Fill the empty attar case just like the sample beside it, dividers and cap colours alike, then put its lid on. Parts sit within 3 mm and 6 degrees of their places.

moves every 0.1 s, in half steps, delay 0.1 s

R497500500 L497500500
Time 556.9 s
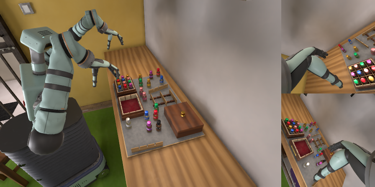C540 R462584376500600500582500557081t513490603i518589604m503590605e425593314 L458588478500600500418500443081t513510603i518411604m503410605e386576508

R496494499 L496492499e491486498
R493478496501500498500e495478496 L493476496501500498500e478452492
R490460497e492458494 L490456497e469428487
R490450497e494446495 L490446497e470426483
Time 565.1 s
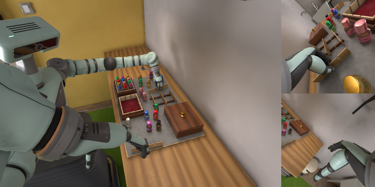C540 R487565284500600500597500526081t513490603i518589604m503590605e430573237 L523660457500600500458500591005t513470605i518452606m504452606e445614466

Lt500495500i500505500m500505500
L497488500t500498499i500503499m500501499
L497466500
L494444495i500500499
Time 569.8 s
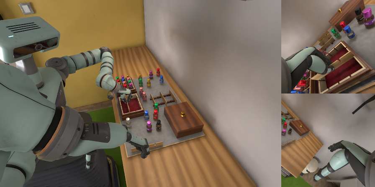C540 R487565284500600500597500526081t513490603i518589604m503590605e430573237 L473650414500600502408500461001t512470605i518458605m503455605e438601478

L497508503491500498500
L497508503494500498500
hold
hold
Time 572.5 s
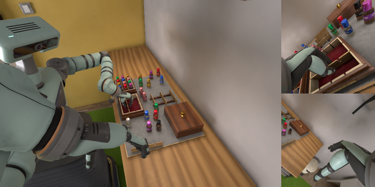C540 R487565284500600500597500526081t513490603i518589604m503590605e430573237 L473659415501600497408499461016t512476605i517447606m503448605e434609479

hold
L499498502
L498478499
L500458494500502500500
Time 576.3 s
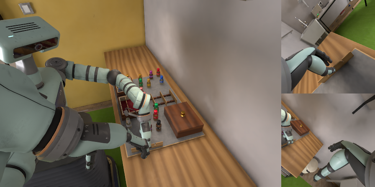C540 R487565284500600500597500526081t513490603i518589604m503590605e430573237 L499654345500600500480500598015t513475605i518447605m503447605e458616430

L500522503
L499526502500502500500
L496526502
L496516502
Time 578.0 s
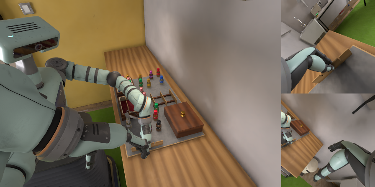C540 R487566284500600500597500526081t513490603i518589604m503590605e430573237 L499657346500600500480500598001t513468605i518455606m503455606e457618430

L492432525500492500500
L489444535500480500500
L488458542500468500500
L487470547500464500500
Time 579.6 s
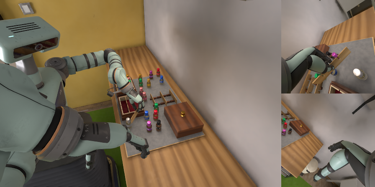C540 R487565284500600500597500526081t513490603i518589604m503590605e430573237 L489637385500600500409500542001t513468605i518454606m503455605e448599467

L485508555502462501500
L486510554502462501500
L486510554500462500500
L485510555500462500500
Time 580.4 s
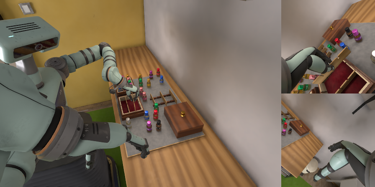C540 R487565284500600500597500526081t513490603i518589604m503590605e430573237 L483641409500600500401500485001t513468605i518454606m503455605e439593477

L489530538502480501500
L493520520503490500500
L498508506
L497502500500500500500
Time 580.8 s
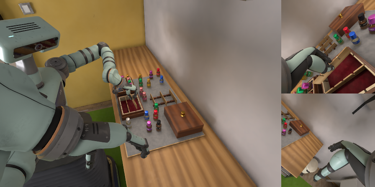C540 R487565284500600500597500526081t513490603i518589604m503590605e430573237 L481646417500600500405500469001t513468605i518454606m503455605e436594480

L497502500
hold
hold
hold
L500504500503512500500
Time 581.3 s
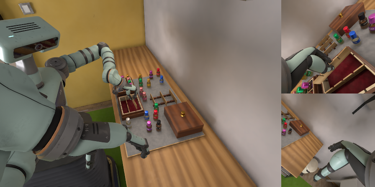C540 R487565284500600500597500526081t513490603i518589604m503590605e430573237 L481646417500600500405500469001t513468605i518454606m503455605e435595480

L500508500507522501500
L499508502504516501500
L499506502
L500506500503500500500
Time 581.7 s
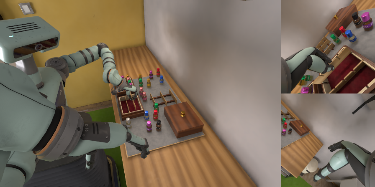C540 R487565284500600500597500526081t513490603i518589604m503590605e430573237 L482648417499600503402500479001t513468605i518454606m503455605e434596481

L498508499504500501500
L497512497504500501500
L497512497504500501500
L500508497
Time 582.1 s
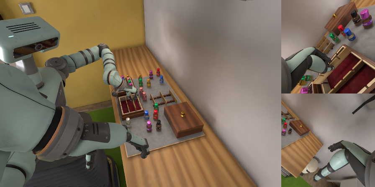C540 R487565284500600500597500526081t513490603i518589604m503590605e430573237 L482649417499600506402500479001t513468605i518454606m503455605e435597480

L500506497498500499500
L497506500494500498500
L497506503491500498500
L497506503491500498500
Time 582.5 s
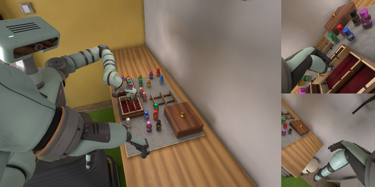C540 R487565284500600500597500526081t513490603i518589604m503590605e430573237 L482651417499600504402500479001t513468605i518454606m503455605e435598480

L497508503494500498500
hold
L499502502498500499500
hold
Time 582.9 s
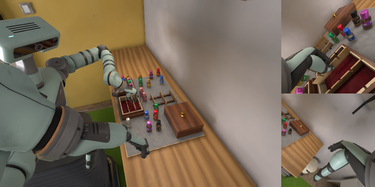C540 R487565284500600500597500526081t513490603i518589604m503590605e430573237 L482652417500600500402500479001t513468605i518454606m503455605e433599482

hold
hold
L497510500t501493498i499503499
L499520502t502489496i499506497m501503498
L499526502t502489496i499507497
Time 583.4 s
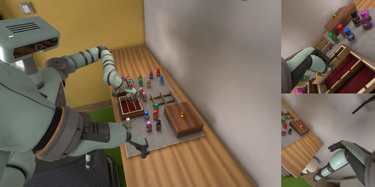C540 R487565284500600500597500526081t513490603i518589604m503590605e430573237 L482652417500600500402500479000t513467605i518454606m503455605e433600482

L498526499t502489496m501504498
L498522499
L499516502
hold
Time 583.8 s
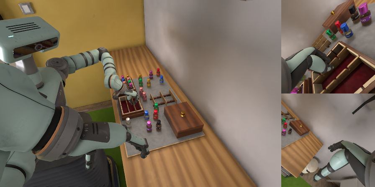C540 R487565284500600500597500526081t513490603i518589604m503590605e430573237 L482657417500600500402500479000t513466604i517455605m504455605e433604482

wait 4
Lt501494498i500503499m500502499
Lt499500500i500501500m500501500
Lt500501500i500499500m500499500
Lt500501500i500498500m500498500
Lt500502500i500497500m500497500
Lt500502500i500497500m500497500
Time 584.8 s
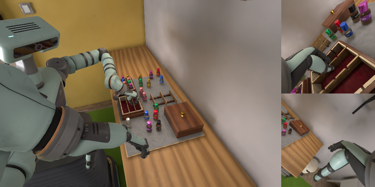C540 R487565284500600500597500526081t513490603i518589604m503590605e430573237 L482658417500600500402500479002t513468605i518454605m504454605e432604482

Lt500506500i500495500m500494500
Lt500505500
Li500496500
Li500498500
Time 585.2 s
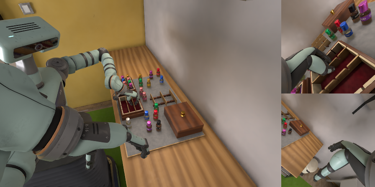C540 R487565284500600500597500526081t513490603i518589604m503590605e430573237 L482658417500600500402500479012t513473605i518449605m504449605e432604482

L497492500
L497472500
L512464505
L533472510500498500500
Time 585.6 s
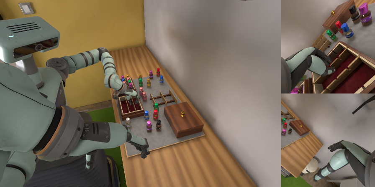C540 R487565284500600500597500526081t513490603i518589604m503590605e430573237 L482655417501600500402501479014t513474605i518447605m504447605e432602482

L557482516
L576492522500498500500
L586498525500496500500
L587502527
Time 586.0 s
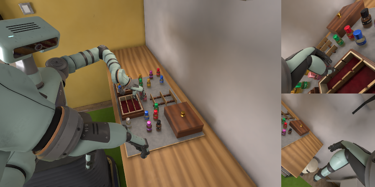C540 R487565284500600500597500526081t513490603i518589604m503590605e430573237 L494651420500600500402500478014t513474605i518447605m504447605e435600481

L579508524501498498500
L561516517501498498500
L538516511500498497500
L515510504
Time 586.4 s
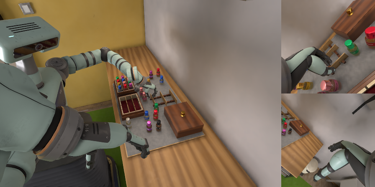C540 R487565284500600500597500526081t513490603i518589604m503590605e430573237 L511652425499600501403499476014t513474605i518447605m504447605e439602476

hold
hold
L497502500500500500500
hold
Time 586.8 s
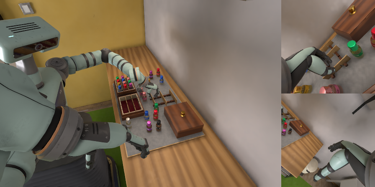C540 R487565284500600500597500526081t513490603i518589604m503590605e430573237 L513653426500600500403500475014t513474605i518447605m504447605e440603475

hold
L497514500
L496528502
L497532500
L497528500
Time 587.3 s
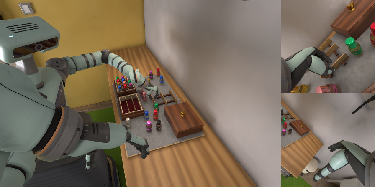C540 R487565284500600500597500526081t513490603i518589604m503590605e430573237 L512657426500600500403500475014t513474605i518447605m504447605e439605475

L499516502
hold
hold
Lt500496500i500502500m499502500
L497500500500498500500t500494500i500504500m499504500
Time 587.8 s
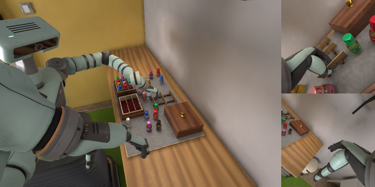C540 R487565284500600500597500526081t513490603i518589604m503590605e430573237 L513660426500600500403500475014t513474605i518447605m504447605e439607475

Li500504500m500504500
Lt500495500i500505500m500505500
Lt500495500i500505500m500505500
Lt500495500i500505500m500505500
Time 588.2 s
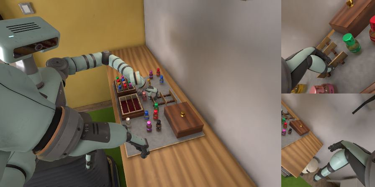C540 R487565284500600500597500526081t513490603i518589604m503590605e430573237 L512660426500600500403500474003t513468605i518452605m503453605e439607475

L497498500t500499500i500505500m500501500
L497476500t500497498i500501499
L497452500
L493442496498504499500
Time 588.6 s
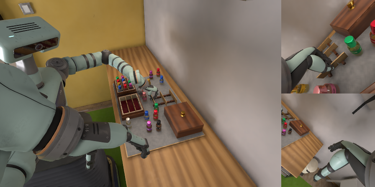C540 R487565284500600500597500526081t513490603i518589604m503590605e430573237 L512656426500600500403500474001t513467605i518455606m503454606e439606475

L487446494500510500500t500497499m500501499
L485456493500520500500
L482468490500532500500
L479474490500538500500
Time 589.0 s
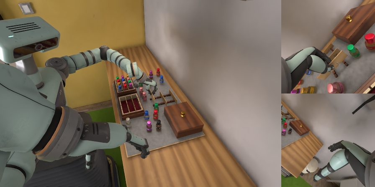C540 R487565284500600500597500526081t513490603i518589604m503590605e430573237 L510645425500600500401500486000t513467604i518453605m503454605e438600478

L475478489500538500500
L472482487499538502500
L470484486499538502500
L470488486500538500500
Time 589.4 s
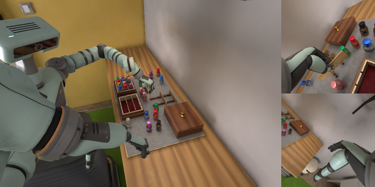C540 R487565284500600500597500526081t513490603i518589604m503590605e430573237 L505640422500600500401500515000t513467604i518453605m503454605e434598482

L470490486500538500500
L467492483499538502500
L467496483499538502500
L467498483500538500500
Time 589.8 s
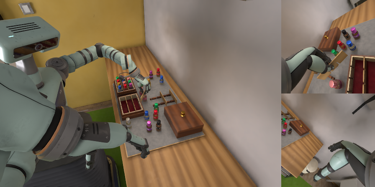C540 R487565284500600500597500526081t513490603i518589604m503590605e430573237 L498638418500600500410500543000t513467604i518453605m503454605e430597485

L469498484500538500500
L467500483499538502500
L467502483499538502500
L467504483500538500500
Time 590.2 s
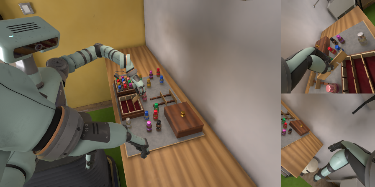C540 R487565284500600500597500526081t513490603i518589604m503590605e430573237 L491637414500600500426500567000t513467604i518453605m503454605e427598486

L467504483500538500500
L469508484500538500500
L469512484499538502500
L470516486499538502500
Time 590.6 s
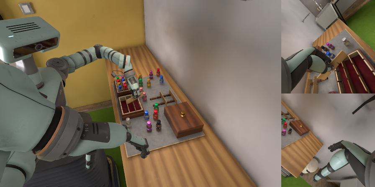C540 R487565284500600500597500526081t513490603i518589604m503590605e430573237 L485638411500600500448500586000t513467604i518453605m503454605e427600487

L472520487500534500500
L478532489500524500500
L482540493500512500500
L490526497
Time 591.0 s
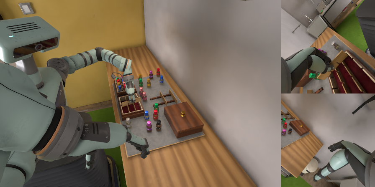C540 R487565284500600500597500526081t513490603i518589604m503590605e430573237 L479644408500600500468500595000t513467604i518453605m503454605e427604486

L496510499
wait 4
L497500500
hold
hold
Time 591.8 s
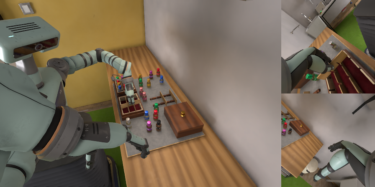C540 R487565284500600500597500526081t513490603i518589604m503590605e430573237 L479646408500600500469500595000t513467604i518453605m503454605e427606486

L496506502494512492500
L493510502489522488500
L493510502492516491500
L496508502
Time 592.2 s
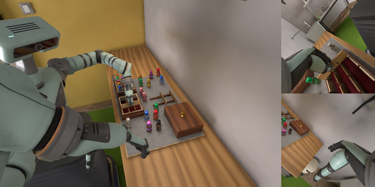C540 R487565284500600500597500526081t513490603i518589604m503590605e430573237 L478647408505600495478506597000t513467604i518453605m503454605e425609486

L497510500500502497500
L497512500501500496500
L500510500
L502506501
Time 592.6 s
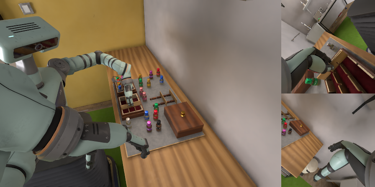C540 R487565284500600500597500526081t513490603i518589604m503590605e430573237 L478649408508600495479507598000t513467604i518453605m503454605e423611487

L502506501499500504500
L502506501499500507500
L500506500
L496506499500500497500
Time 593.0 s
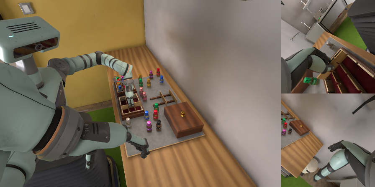C540 R487565284500600500597500526081t513490603i518589604m503590605e430573237 L479650408505600494479506598000t513467604i518453605m503454605e424611486

hold
L496502499
L497504500499500504500
L500506500499500507500
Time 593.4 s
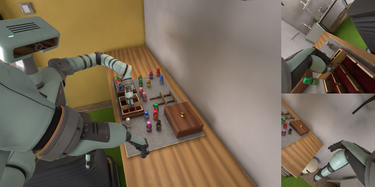C540 R487565284500600500597500526081t513490603i518589604m503590605e430573237 L478651408506600494479507598000t513467604i518453605m503454605e424612486

hold
hold
hold
hold
hold
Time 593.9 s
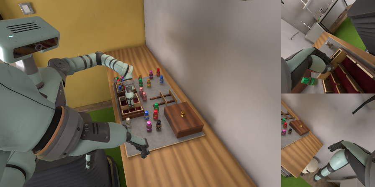C540 R487565284500600500597500526081t513490603i518589604m503590605e430573237 L478651408503600494479506598000t513467604i518453605m503454605e424612486

L500508500t500494499i500505499m500503499
L500516500501498498500t501490497i499507497m501504498
L497518500t501489496i499508497
L497518500
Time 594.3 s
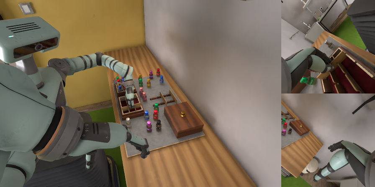C540 R487565284500600500597500526081t513490603i518589604m503590605e430573237 L479653408503600495478506597000t513466605i517455605m504454605e424613486

L497520500
L499520502
L499516502
L498512499
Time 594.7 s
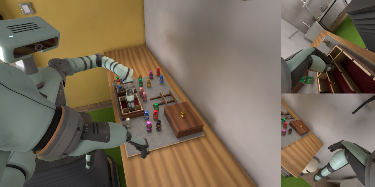C540 R487565284500600500597500526081t513490603i518589604m503590605e430573237 L479657408503600495478506597000t513466604i517454605m504454605e424615485

hold
L497504500
hold
hold
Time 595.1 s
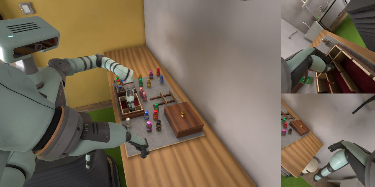C540 R487565284500600500597500526081t513490603i518589604m503590605e430573237 L479658408504600495478506597000t513466604i517454605m504454605e424616485

Lt501492497i500505498m500503499
Lt500497499i500502499m500501499
Lt500501500i500499500m500499500
Lt500501500i500499500
Lt500502500i500498500m500498500
Lt500502500i500498500m500497500
Lt500506500i500495500m500494500
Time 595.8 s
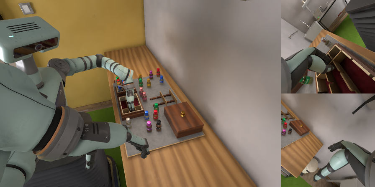C540 R487565284500600500597500526081t513490603i518589604m503590605e430573237 L479658408503600495478506597003t513468604i517452605m504453605e424616485

hold
Li500496500
Lt500502500
L500498500
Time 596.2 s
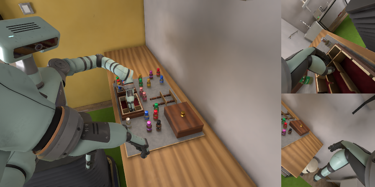C540 R487565284500600500597500526081t513490603i518589604m503590605e430573237 L479658408503600495478506597013t513473604i517448605m504447605e424616485

L500480500t500501500
L502464501
L514468509500488500500
L527480515500476500500
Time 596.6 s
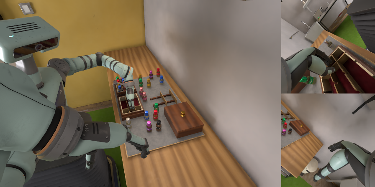C540 R487565284500600500597500526081t513490603i518589604m503590605e430573237 L480653408504600495477506597014t513474604i517447605m504447605e424613485

L536490517500468500500
L538496517499464502500
L536498517499464502500
L536498517502464501500
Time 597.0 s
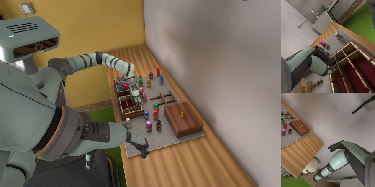C540 R487565284500600500597500526081t513490603i518589604m503590605e430573237 L488651412503600495454506589014t513474604i517447605m504447605e425611486

L536498517502462501500
L537500515500462500500
L537500518500464500500
L537500518502464501500
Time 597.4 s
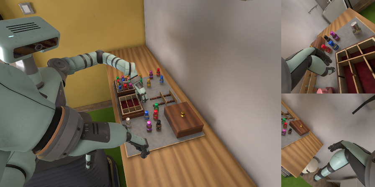C540 R487565284500600500597500526081t513490603i518589604m503590605e430573237 L496651415503600496431505572014t513474604i517447605m504447605e426609485

L536500517502464501500
L536500517500464500500
L537500518500464500500
L537502515502464501500
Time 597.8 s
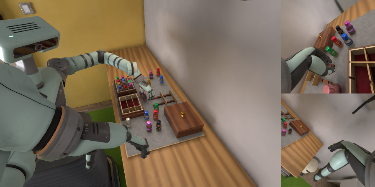C540 R487565284500600500597500526081t513490603i518589604m503590605e430573237 L505650419503600497414504550014t513474604i517447605m504447605e429608483

L537502518503462500500
L537502518503464500500
L536502517500464500500
L537502515500464500500
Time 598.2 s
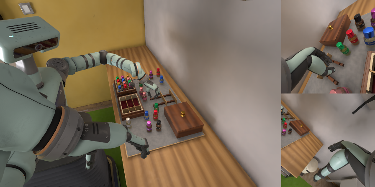C540 R487565284500600500597500526081t513490603i518589604m503590605e430573237 L513651423502600499403502525014t513474604i517447605m504447605e434608480

L536502517502464501500
L536504517502464501500
L537504515500464500500
L536506517500464500500
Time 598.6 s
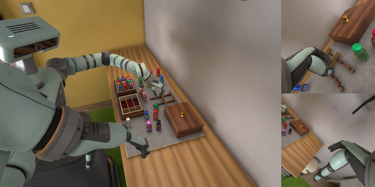C540 R487565284500600500597500526081t513490603i518589604m503590605e430573237 L522651427501600500400501497014t513474604i517447605m504447605e439608475

L533510517502468501500
L528514513502476501500
L516510509501486498500
L505504504
